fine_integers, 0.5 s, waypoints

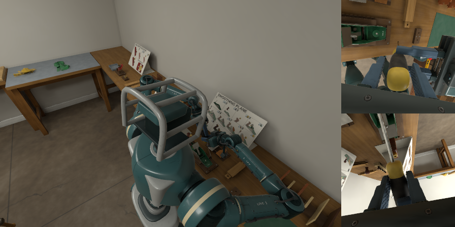R 378 94 1080, -1 79 -61, -100 0 2, 30. L 377 116 1102, -1 -57 -82, -10 -82 56, 48. Base. Camera -167 -328 1826, 43 63 -65, 83 -56 0
37758,9399,108034,-16701,16957,8374,2990,37680,11574,110198,25358,-1285,311,4764,0,0,0

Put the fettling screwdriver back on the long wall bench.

37736,9427,108092,-16700,16948,8373,0,37651,12977,112103,25347,-1307,291,4990,-6,-1,0
